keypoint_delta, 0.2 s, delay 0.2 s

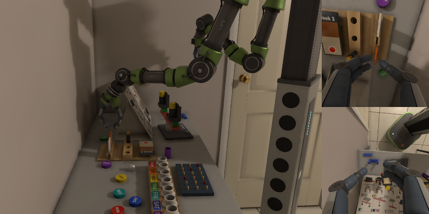R 223 211 1692, 0 100 0, 24 0 -97, 35, tips 0 -27 145, 12 25 146, -12 26 147. L -220 455 1241, 0 100 0, -100 0 -8, 18, tips 0 18 145, 12 -17 146, -12 -17 146. Base. Camera 578, 1 28 96, 100 -2 0

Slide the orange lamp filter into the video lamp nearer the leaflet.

R500500500501500496499500504t500500500i500499500m500500500 L499530498496500501505500501t500501500i500500500m500500500 B500500500
